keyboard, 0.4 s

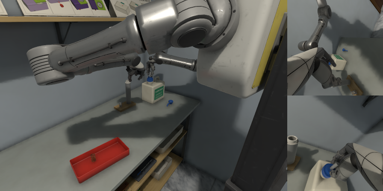R 53 387 1181, -4 100 6, -47 -7 88, 18, tips 15 31 134, 26 66 135, 6 65 136, -10 43 71. L -51 317 871, -25 87 42, -86 0 -52, 25, tips 14 -22 134, 16 -80 136, 7 -47 80, -11 -44 71. Base. Camera 629, 0 44 90, 100 0 0

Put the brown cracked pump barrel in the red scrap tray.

R> x14 thumb 1 5 0 index 0 -6 0 middle 0 -7 0 L> x1
